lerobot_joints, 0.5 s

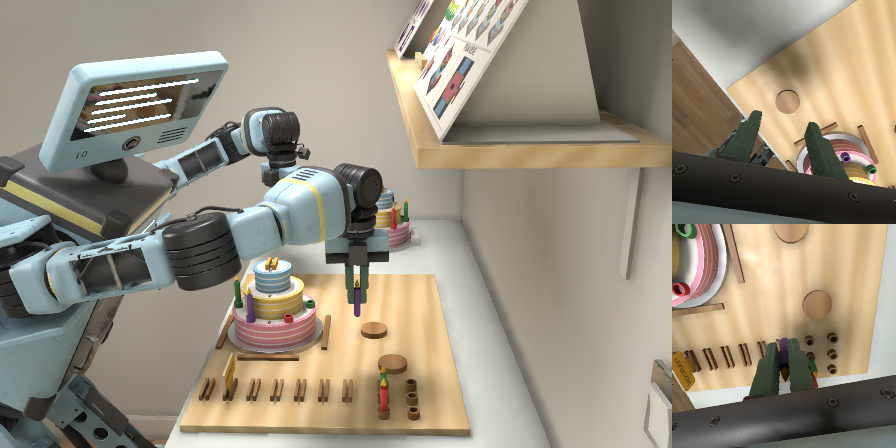R joints 134 19 -94 69 -77 96 -45, 600 -116 168, 0 -1 -100, 100 9 0, 11. L joints 136 59 -83 118 108 -105 -74, 421 278 197, 1 0 -100, 71 -71 0, 50. Torso joints 384. Base. Camera 628 -1207 676, -5 95 -32, 100 5 -2
{"right_j1.pos": 133.9, "right_j2.pos": 18.6, "right_j3.pos": -94.4, "right_j4.pos": 68.6, "right_j5.pos": -77.0, "right_j6.pos": 96.1, "right_j7.pos": -45.2, "right_grip.pos": 10, "left_j1.pos": 136.2, "left_j2.pos": 59.3, "left_j3.pos": -83.2, "left_j4.pos": 117.7, "left_j5.pos": 108.3, "left_j6.pos": -104.8, "left_j7.pos": -73.5, "left_grip.pos": 45, "t1.pos": 384.1, "forward.pos": 0.0, "left.pos": 0.0, "turn_left.pos": 0.0}

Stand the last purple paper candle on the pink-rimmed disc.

{"right_j1.pos": 139.5, "right_j2.pos": 10.3, "right_j3.pos": -93.1, "right_j4.pos": 74.4, "right_j5.pos": -70.4, "right_j6.pos": 96.2, "right_j7.pos": -14.2, "right_grip.pos": 8, "left_j1.pos": 136.2, "left_j2.pos": 59.3, "left_j3.pos": -83.2, "left_j4.pos": 117.8, "left_j5.pos": 108.2, "left_j6.pos": -104.7, "left_j7.pos": -73.5, "left_grip.pos": 45, "t1.pos": 384.3, "forward.pos": 0.1, "left.pos": -0.1, "turn_left.pos": 0.0}
